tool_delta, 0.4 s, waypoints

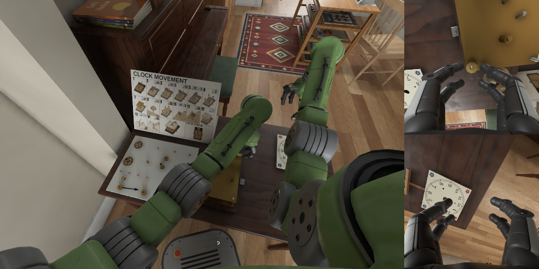R 381 553 510, 0 100 0, -21 0 98, 69, tips 18 -43 146, 18 43 147, -18 43 147, -18 -43 147. L 159 641 361, 0 100 0, -93 0 37, 29, tips 19 22 147, 18 -22 147, -18 -22 146, -18 22 147. Base. Camera 757, 0 82 57, 100 0 0

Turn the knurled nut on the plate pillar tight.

R500500500500500500501i500500500m500500500r500500500 L507514500500500395500t500499500i500500500m500500500r500500500 B500500500
